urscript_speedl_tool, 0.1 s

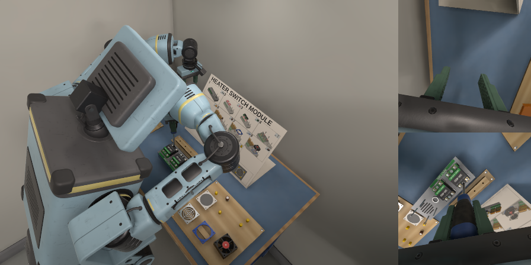R -73 776 689, 7 100 2, -12 -1 99, 29. L -16 848 1014, 1 100 0, -85 0 -52, 51. Base. Camera 973, 3 76 64, 100 -4 0

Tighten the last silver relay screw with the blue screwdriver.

speedl(in_tool([0.009, -0.002, 0.010, 0.15, -0.02, 2.18]), a=5) # right
rq_move(255) # right
speedl(in_tool([0.000, 0.000, 0.000, 0.00, 0.00, 0.00]), a=5) # left
rq_move(138) # left
set_base([0.000, 0.000, 0.00])
